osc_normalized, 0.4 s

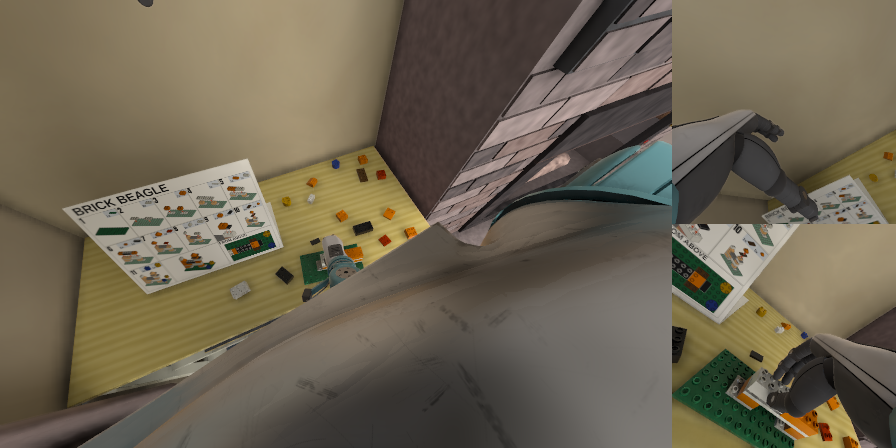R 298 -141 790, 14 -7 -99, 91 -38 16, 20, tips 15 26 124, 23 59 123, 6 62 124. L 541 -30 1324, 0 0 -100, -100 0 0, 96, tips 15 12 123, 21 -106 124, 4 -106 125. Base. Camera 98 -33 1417, 40 -25 -88, -53 -85 0

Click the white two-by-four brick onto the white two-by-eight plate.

[-0.012, 0.008, -0.004, -0.046, -0.121, -0.007, 0.91, -0.003, -0.010, -0.002, 0.000, 0.000, 0.000, -0.001, 0.013, 0.002, 0.000, 0.000, 0.000, 0.000, 0.000, 0.000, -1.00, 0.000, 0.000, 0.000, 0.000, 0.000, 0.000, 0.000, 0.000, 0.000, 0.000, 0.000, 0.000]
